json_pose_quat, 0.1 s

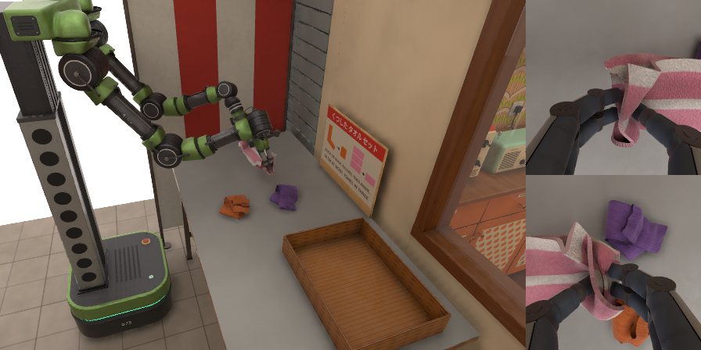R 672 -323 953, 29 1 -96, 5 -100 0, 4, tips 0 -22 144, 12 -1 145, -12 0 145. L 658 -116 953, 30 1 -96, 5 -100 0, 3, tips 0 21 144, 12 1 145, -12 1 144. Base. Camera 198 -1474 1713, 31 78 -55, 94 -35 4
{"right": {"position": [0.672, -0.323, 0.953], "rotation": [0.002, -0.989, -0.027, -0.148], "gripper": 0.004, "thumb": [0.000, -0.022, 0.144], "index": [0.012, -0.001, 0.145], "middle": [-0.012, 0.000, 0.145]}, "left": {"position": [0.658, -0.116, 0.953], "rotation": [0.003, -0.988, -0.027, -0.150], "gripper": 0.003, "thumb": [0.000, 0.021, 0.144], "index": [0.012, 0.001, 0.145], "middle": [-0.012, 0.001, 0.144]}, "base": [0.000, 0.000, 0.000]}

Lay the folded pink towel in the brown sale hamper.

{"right": {"position": [0.672, -0.324, 0.952], "gripper": 0.000, "thumb": [0.000, 0.004, 0.132], "index": [0.012, -0.021, 0.133], "middle": [-0.012, -0.019, 0.134]}, "left": {"position": [0.658, -0.116, 0.952], "rotation": [0.005, -0.988, -0.028, -0.149], "gripper": 0.000, "thumb": [0.000, -0.006, 0.131], "index": [0.012, 0.019, 0.134], "middle": [-0.012, 0.018, 0.134]}, "base": [0.010, -0.029, -0.002]}
